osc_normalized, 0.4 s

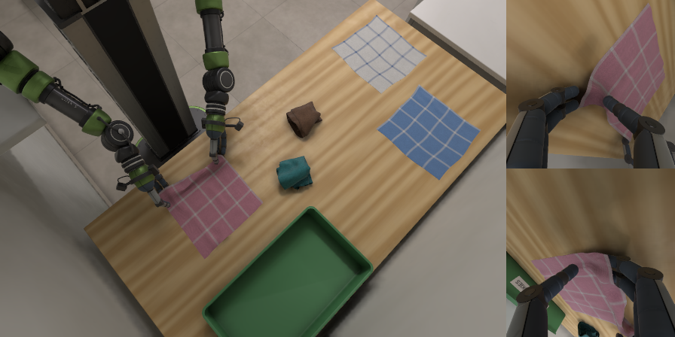R 321 -206 810, 47 5 -88, -83 35 -43, 35, tips 0 -27 145, 12 25 146, -12 25 147. L 323 8 809, 38 -35 -86, 53 -68 51, 35, tips 0 27 145, 12 -25 146, -12 -25 147. Base. Camera 675 -167 1750, -24 23 -94, 68 74 1

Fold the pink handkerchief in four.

[-0.058, -0.007, 0.001, -0.012, 0.100, 0.000, 0.45, 0.000, 0.000, 0.000, 0.000, 0.000, 0.000, 0.000, 0.000, 0.000, -0.059, 0.014, 0.003, 0.053, 0.112, 0.103, 0.45, 0.000, -0.006, 0.000, 0.000, 0.000, 0.000, 0.000, 0.000, 0.000, 0.000, 0.000, 0.000]
